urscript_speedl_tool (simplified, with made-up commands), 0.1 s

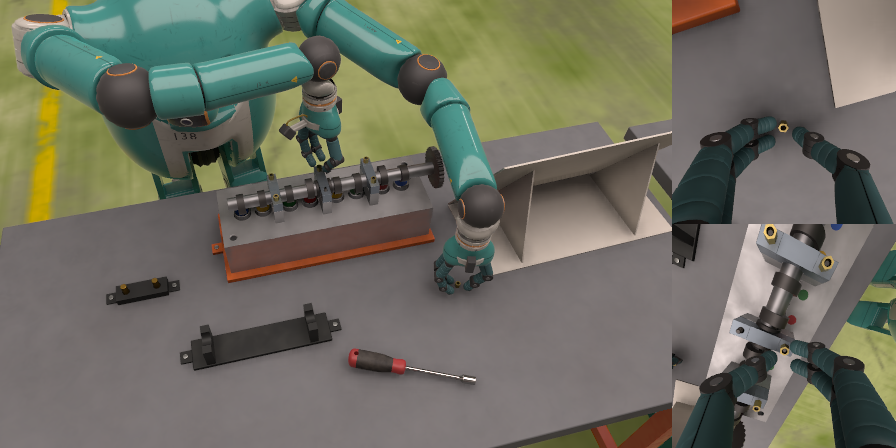R -36 817 804, -1 100 0, -65 0 76, 13, tips 0 -16 145, 12 15 147, -12 14 146. L 230 974 624, 0 100 0, 100 0 -8, 17, tips 0 18 146, 12 -16 146, -12 -17 147. Base. Camera 991, -1 78 62, 100 1 0

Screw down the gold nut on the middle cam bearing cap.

right: speedl(in_tool([-0.003, 0.007, 0.002, 0.04, 0.02, -0.48]), a=5)
right: rq_move(228)
right: set_thumb([0.000, 0.000, 0.000])
right: set_index([0.000, 0.000, 0.000])
right: set_middle([0.000, 0.000, 0.000])
left: speedl(in_tool([0.000, 0.000, 0.000, 0.00, 0.00, 0.00]), a=5)
left: rq_move(221)
left: set_thumb([0.000, 0.000, 0.000])
left: set_index([0.000, 0.000, 0.000])
left: set_middle([0.000, 0.000, 0.000])
set_base([0.000, 0.000, 0.00])
